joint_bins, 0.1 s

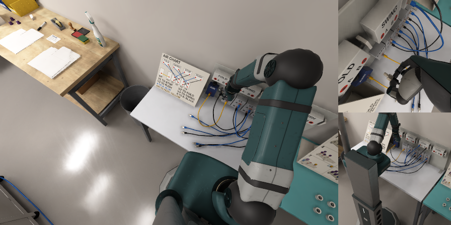R joints -17 48 101 19 118, 591 185 1084, 26 63 -73, -4 -75 -66, 2, tips 19 35 106, 19 59 108, 6 45 62. Torso joints 915. Base. Camera -6 204 1846, 38 22 -90, 50 -86 0

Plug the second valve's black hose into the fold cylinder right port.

129 134 117 133 128 0 128 128 128 128 128 128 128 128 128 128 128 128 128
